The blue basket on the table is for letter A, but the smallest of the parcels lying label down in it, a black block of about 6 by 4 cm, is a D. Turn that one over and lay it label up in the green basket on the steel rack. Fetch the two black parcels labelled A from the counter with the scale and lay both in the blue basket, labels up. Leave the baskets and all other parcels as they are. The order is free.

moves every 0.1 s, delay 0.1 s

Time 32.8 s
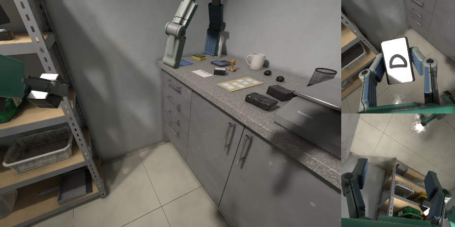C534 R508517317489599509432499427090e593490308 L438535324505556583600500494039e368480233 E488533

B555556522
B554555522
B554553521
B553552521
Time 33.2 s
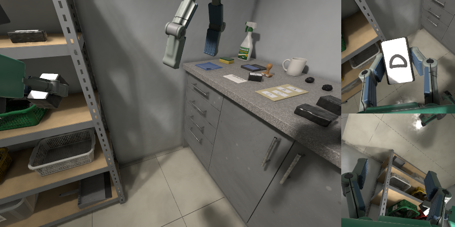C534 R508517317489599509432500427090e593490308 L438535324505556583600500494039e369480233 E488533

B551551521
B549550520
B548548519
B547546519
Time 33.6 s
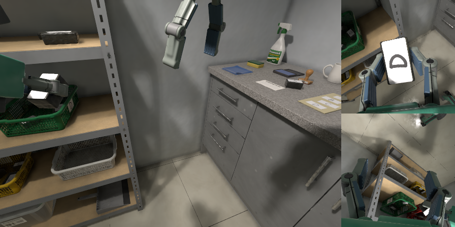C534 R508517317489599509432500427090e593490308 L438535323505556583600500494039e369480233 E488533

B545544518
B542542517
B539539516
B537537515
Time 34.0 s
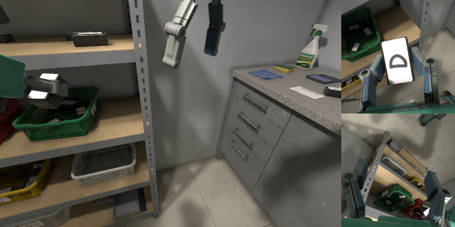C534 R508517317490599509432500427090e594490308 L438535323505556583600500494039e369480233 E488533

B535534514
B532531512
B528528511
B525525510
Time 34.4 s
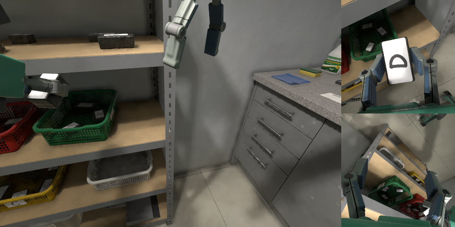C534 R508517317490599509432500427090e594490308 L438535324505556583600500494039e370480233 E488533

B522522509
B519518508
B516515506
B512512505
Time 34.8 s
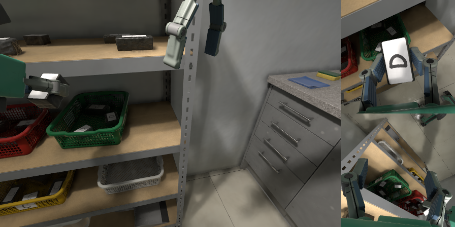C534 R508517317490599509432500427090e594490308 L439535324505556583600500494039e370480233 E488533

B509509504
B505505502
hold
hold
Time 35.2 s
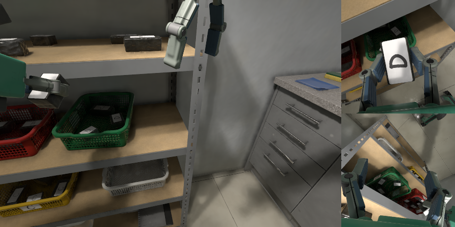C534 R508517317490599509432500427090e595490308 L439535324505556583600500494039e370480233 E488533

hold
hold
hold
R500499499
